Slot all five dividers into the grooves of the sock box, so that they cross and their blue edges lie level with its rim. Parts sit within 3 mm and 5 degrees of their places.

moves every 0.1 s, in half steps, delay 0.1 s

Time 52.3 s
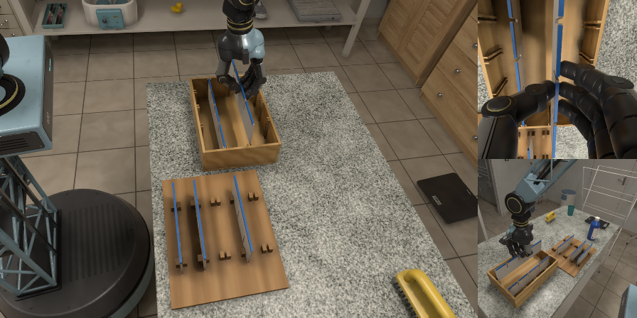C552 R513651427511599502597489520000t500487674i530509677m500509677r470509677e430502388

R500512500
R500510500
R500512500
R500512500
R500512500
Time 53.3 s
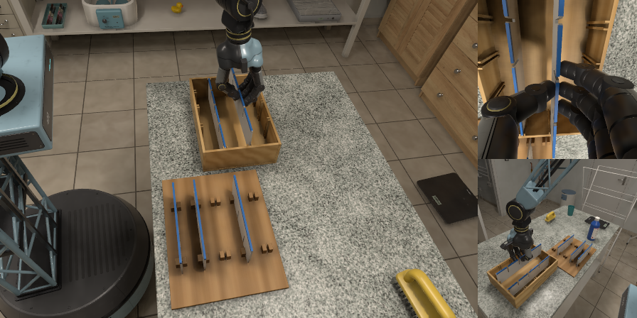C552 R513657427511599502597489520000t500487674i530509677m500509677r470509677e434505389

R500512500
R500512500
R498512500
R498512500
R500512500
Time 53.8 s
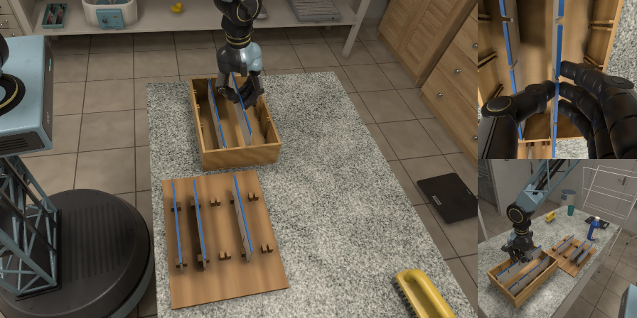C552 R513660426511599502597489520000t500487674i530509677m500509677r470509677e435506390

R502512500
R500510500
R498512500
R500512500
R500512500
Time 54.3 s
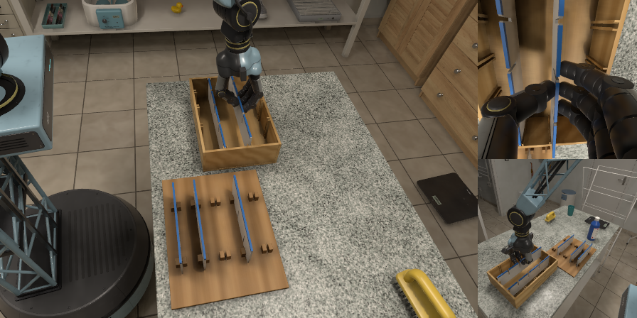C552 R513663426511599502597489520000t500487674i530509677m500509677r470509677e437507390

R500510500
R498512500
R500512500
R500512500
R500512500
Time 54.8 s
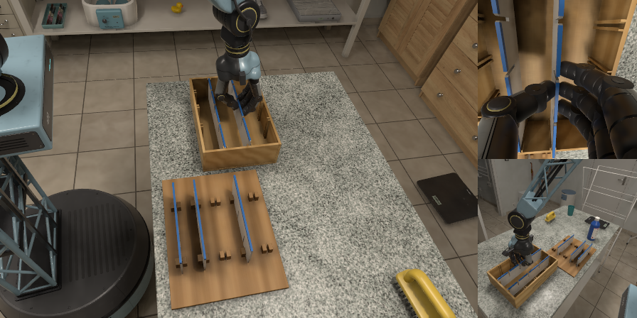C552 R513666426511599502597489520000t500487674i530509677m500509677r470509677e439509391

R500512500
R500512500
R500510500
R500510500
R500512500
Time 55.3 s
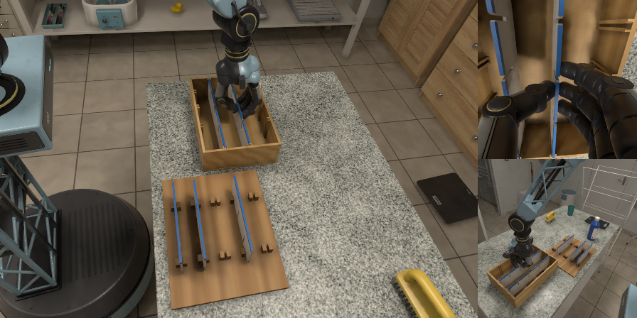C552 R513669426511599502597489520000t500487674i530509677m500509677r470509677e441510392

R500510500
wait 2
Rt500510496i500495498m500495498r500495498
R500502500t500500501i500499500m500499500r500499500
Rt500499500i500501500m500501500r500501500
R500500500
Rt500499499i500501499m500501499r500501499
R500498500i500501500m500501500r500501500
Rt500497500i500503500m500503500r500504500
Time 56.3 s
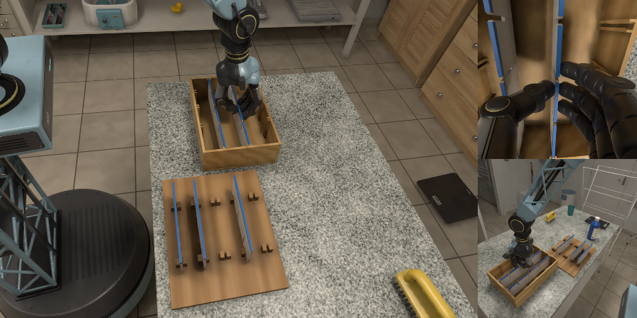C552 R513670427511599502597489520002t500485675i530510677m500511677r470511677e442510392

Rt500497500i500503500m500503500r500503500
hold
Ri500504500m500504500r500503500
Rt500499501i500504501m500503501r500503501
R498492500m500503501r500503501
